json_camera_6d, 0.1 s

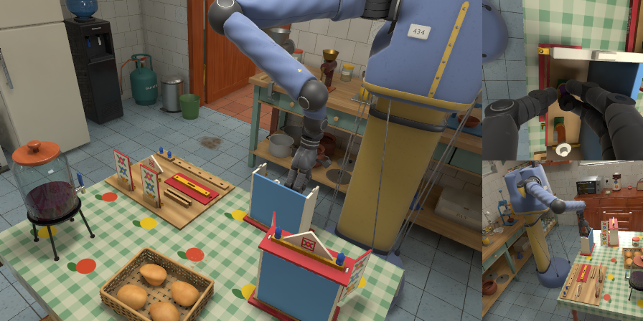R 193 112 1145, -15 90 42, -58 27 -77, 11, tips 0 -18 176, 15 13 177, -15 17 179. Base. Camera 880, 6 -84 -55
{"arm": {"position": [0.193, 0.112, 1.145], "rotation": [0.802, 0.354, -0.481, -0.580, 0.265, -0.771], "gripper": 0.011, "thumb": [0.000, -0.018, 0.176], "index": [0.015, 0.013, 0.177], "middle": [-0.015, 0.017, 0.179]}, "base": [0.000, 0.000, 0.000]}

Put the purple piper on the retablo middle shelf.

{"arm": {"position": [0.194, 0.113, 1.145], "rotation": [0.802, 0.352, -0.482, -0.578, 0.255, -0.775], "gripper": 0.015, "thumb": [0.000, -0.021, 0.176], "index": [0.015, 0.017, 0.177], "middle": [-0.015, 0.021, 0.179]}, "base": [0.000, 0.000, 0.000]}
